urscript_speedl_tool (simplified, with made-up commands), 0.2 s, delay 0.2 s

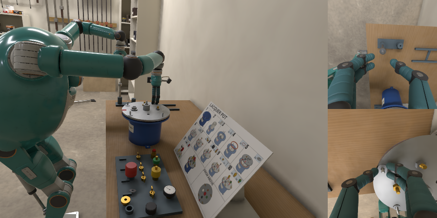R -17 380 1078, 1 100 0, 16 0 -99, 17, tips 0 -17 145, 12 16 147, -12 16 146. L -276 312 1424, 1 100 0, 97 -1 24, 34, tips 0 26 145, 12 -25 147, -12 -25 146. Base. Camera 561, 3 37 93, 100 -9 0

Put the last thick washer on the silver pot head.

right: speedl(in_tool([-0.008, 0.045, -0.089, 0.00, 0.00, 0.00]), a=5)
right: rq_move(218)
right: set_thumb([0.000, 0.000, 0.000])
right: set_index([0.000, 0.000, 0.000])
right: set_middle([0.000, 0.000, 0.000])
left: speedl(in_tool([0.000, 0.000, 0.000, 0.00, 0.00, 0.00]), a=5)
left: rq_move(186)
left: set_thumb([0.000, 0.000, 0.000])
left: set_index([0.000, 0.000, 0.000])
left: set_middle([0.000, 0.000, 0.000])
set_base([0.000, 0.000, 0.00])
